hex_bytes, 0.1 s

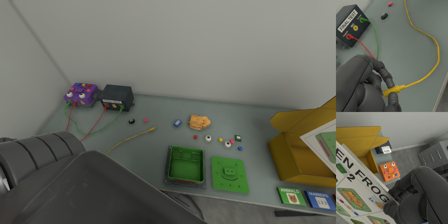R 516 93 7, -20 97 -11, 85 23 48, 0, tips 16 41 124, 21 53 125, 4 51 124, -12 49 122, -27 51 108. L -505 603 226, 8 99 -10, -70 -2 -72, 0, tips 18 -35 106, 20 -56 108, 7 -45 62, -10 -43 56, -22 -42 51. Base. Head 30 52. Camera 664, 0 79 62, 100 0 0

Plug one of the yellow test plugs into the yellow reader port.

8057FE7FF800800800FFF80080080080080080080080080080080080080080080075883A88880F8427EAFFF800800800800800800800800800800800800800800800800800800800800
